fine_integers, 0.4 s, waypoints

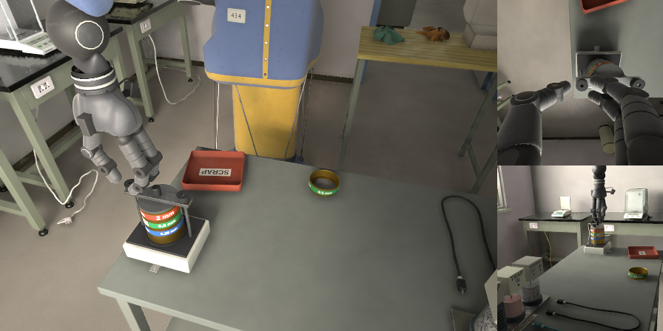R 892 -65 176, 0 0 -100, 13 99 0, 32, tips 0 -28 177, 15 27 178, -15 26 178. Base. Camera 1289 267 580, -75 -19 -63, -24 97 -1
89244,-6454,17558,2037,31319,22,3184,0,-2802,17681,1517,2666,17757,-1517,2597,17752,0,0,0

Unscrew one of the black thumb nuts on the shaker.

89079,-6418,17257,13682,28272,18,3100,0,-2650,17684,1517,2754,17750,-1517,2577,17752,3,-2,1
